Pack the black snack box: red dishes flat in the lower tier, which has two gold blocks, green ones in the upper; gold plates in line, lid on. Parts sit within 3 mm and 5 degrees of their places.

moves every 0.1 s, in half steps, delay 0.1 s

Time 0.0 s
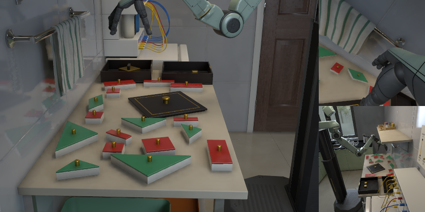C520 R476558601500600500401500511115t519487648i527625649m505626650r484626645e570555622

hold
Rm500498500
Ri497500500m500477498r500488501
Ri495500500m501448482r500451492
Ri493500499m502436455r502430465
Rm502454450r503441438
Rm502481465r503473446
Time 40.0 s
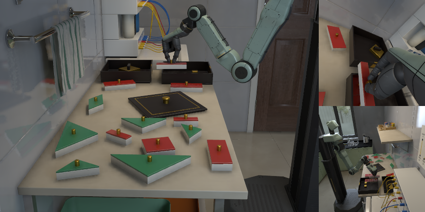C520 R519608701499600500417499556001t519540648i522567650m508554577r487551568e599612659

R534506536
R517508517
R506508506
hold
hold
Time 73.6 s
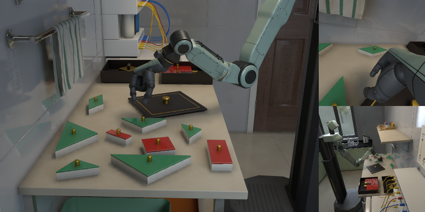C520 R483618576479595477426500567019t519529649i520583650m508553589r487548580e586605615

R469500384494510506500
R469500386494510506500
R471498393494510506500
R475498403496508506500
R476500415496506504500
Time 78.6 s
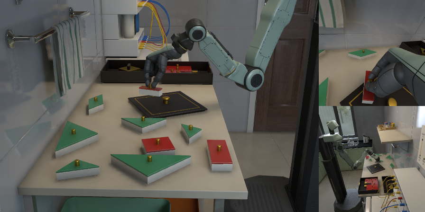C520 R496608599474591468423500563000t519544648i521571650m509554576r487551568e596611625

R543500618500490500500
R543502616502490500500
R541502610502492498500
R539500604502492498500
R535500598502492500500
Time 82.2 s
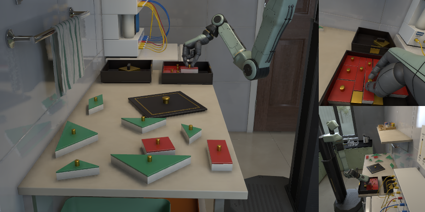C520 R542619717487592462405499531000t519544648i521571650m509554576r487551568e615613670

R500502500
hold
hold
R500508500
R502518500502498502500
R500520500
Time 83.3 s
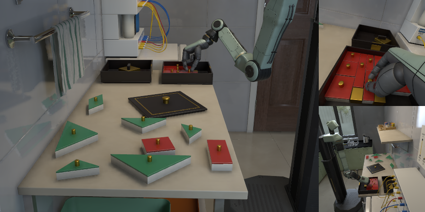C520 R542625717486592463405498530000t519544648i521571650m509554576r487551568e616614667

hold
R500502500t501504499i501496499
Rt500501500i500499500
Rt500499500i500501500
R500500500t500499500
R500492500t500499500i500501500
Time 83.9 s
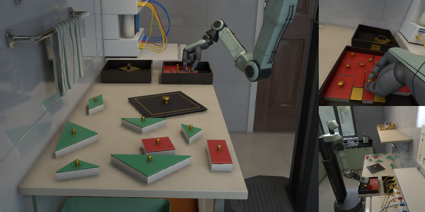C520 R542625718486592463405498531000t520544649i521573650m509554576r487551568e616614667

R500480498t500498500i500501500
R498470490500498500500t500494500i499505500m500500501r500500501
R495468476502492500500t500490500i499508500m500501504r500498506
R492478450504484498500t500489500i499509500m500500506r500499506
R488492421506474496500i499505500m500496507r500499507
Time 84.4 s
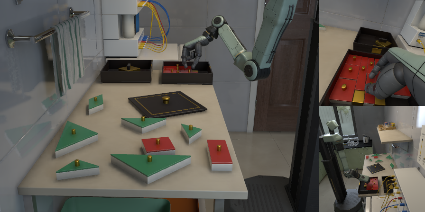C520 R541619715487592463404498528009t519537649i521578650m509554578r487551569e615614668

R485498397510468498500m499498507r500499506
R485498383512462499500m499500506r500499505
R488500377512460499500r500499503
R488500375510460500500m500500503
R488500375510458502500m500500502r500500501
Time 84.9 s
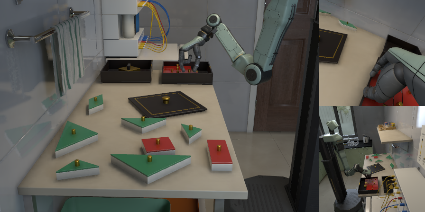C520 R538618687500596471400499497019t519530648i520583650m508552587r487549579e615616658

R490500373510458502500
R492498373510460504500
R492498375510460506500
R494500378510458506500
R496500378508460506500
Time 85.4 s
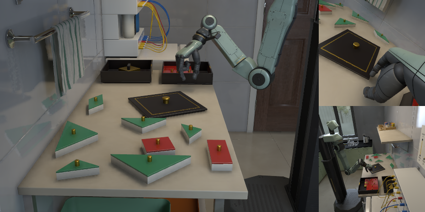C520 R535618653506599484409499459019t519530649i520583650m508552589r487549580e616617648

R498500380508460506500
R500500380508460508500
R500500380506460508500
R502500380506460510500
R504500378506460510500
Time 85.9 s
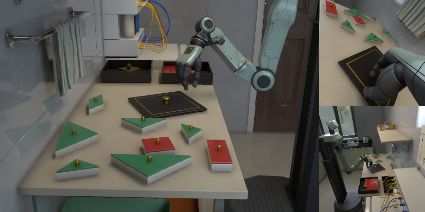C520 R535618620504600497431500427019t519530649i520583650m508552589r487549580e615617642

R504500376503458512500
R506498376503456512500
R508500376503456512500
R508500374501458512500
R510500376499458512500
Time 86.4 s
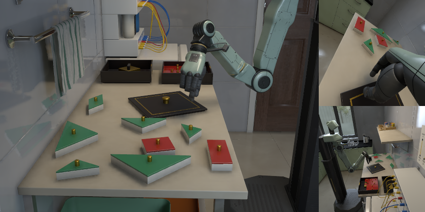C520 R536618586493600503466501406019t519530649i520583650m508552589r487549580e608616634

R512500376499456514500
R514500377499456514500
R514500377497456514500
R516500379495456514500
R518500379493456514500
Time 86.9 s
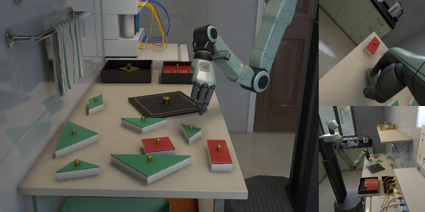C520 R539618552480598500507501400019t519530649i520583650m508552589r487549580e600612621

R518500381493456514500
R520500381493456514500
R520500381491456514500
R519500387491458512500
R519500395492460510500
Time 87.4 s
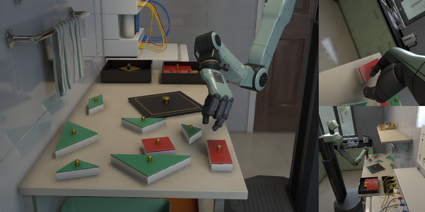C520 R544619518471594485547501412019t519530649i520583650m508552589r487549580e594605605

R516502419492468508500
R511506446492480506500
R505510470494490502500
R500512490498496500500
R498508498
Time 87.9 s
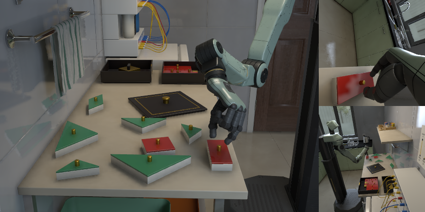C520 R548620498470592473568500426019t519530649i520583650m508552589r487549580e591598594

hold
hold
R498510502i500498500
R498522502498500502500t500504500i500495500
R498524502i501494500
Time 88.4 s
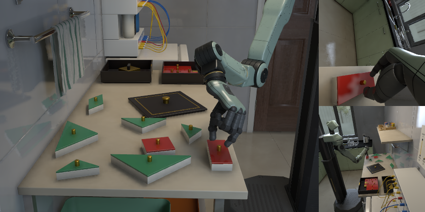C520 R547621498470591473568500427019t519530649i520583650m508552589r487549580e591598594

R500518502t500504500i501494500
R500510500t500504500i501494500
R500504500t500504500i500494500
Rt500504500i500494500
R500500500t500504500i501494500
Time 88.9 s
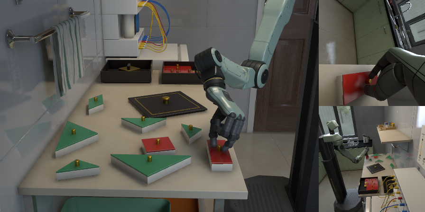C520 R547626498470591472568500427008t519536649i521574650m508552589r487549580e592600596

Rt500504500i501494500
Rt500504500i500499499
Rt500501500i500497499
Rt500504499i501494498m500500499r500500499
Rt501507497i502489497m500500496r500500496
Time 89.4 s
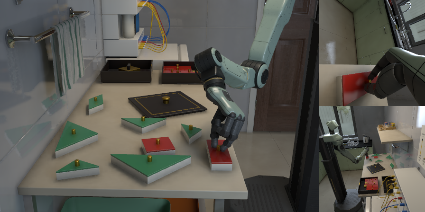C520 R547626498470591472568500427002t520540649i521569650m508552589r487549580e592600596

Rt501508497
Rt501509497m500500496r500500496
Rm500500496r500500497
Rm500500496r500500497
Rm500500496r500501497
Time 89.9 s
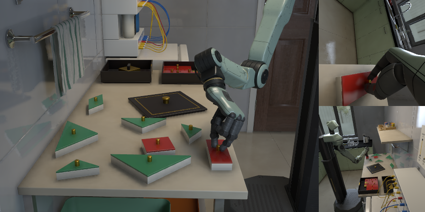C520 R547626498470591472568500427001t520540648i522567650m508553583r487549574e592600596

R500498500
R500488502m500500496r500501497
R500474504
R494450510500506500500m500501497r500501497
R485428523500514500500
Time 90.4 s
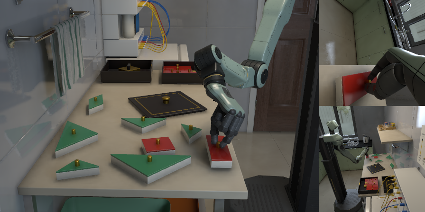C520 R547622499470591472567500426001t520540648i522567650m508553578r487550570e592599596

R474428545500526500500
R463440562500536498500m500501499r500501499
R458466576502544498500
R456488584502548500500
R460498588500550500500
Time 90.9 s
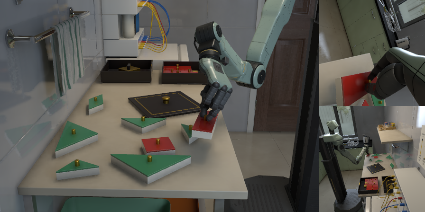C520 R539608512464591481545499411002t520540648i522567650m508554576r487552568e591601600

R464500588500550500500
R466500590502548502500
R470500593502548502500
R474500595502550500500
R475500597502550500500
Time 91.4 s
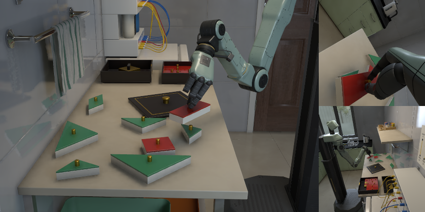C520 R528608541459591501495499400002t520540648i522567650m508555576r487552568e597608612

R479500599502550500500
R483502601502550500500
R487500602502550500500
R489500604502550500500
R493500606502550500500
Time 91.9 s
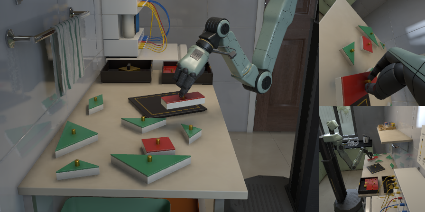C520 R523608570465592519450499414002t520540648i522567650m508555576r487552568e604613622

R497502608504550500500
R501500610504550500500
R503500612502550500500
R507500614502548500500
R511500617504550500500
